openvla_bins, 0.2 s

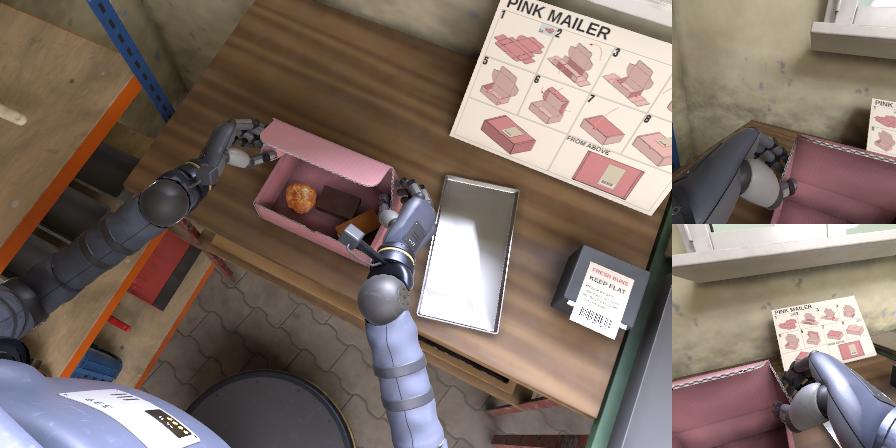R 95 -51 893, -24 -44 86, 80 -59 -8, 16, tips 15 33 124, 20 67 126, 3 61 126, -12 58 121, -28 58 109. L -121 -141 943, 77 -1 64, 13 98 -14, 18, tips 16 -31 124, 20 -68 127, 4 -60 125, -12 -57 121, -28 -59 110. Base. Camera 981, -6 -37 -93

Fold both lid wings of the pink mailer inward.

122 129 129 122 122 97 114 128 123 128 128 137 127 129 132 127 128 132 128 128 134 128 133 133 127 132 135 160 132 128 139 127 128 118 127 128 122 128 128 119 128 128 121 128 128 128 128
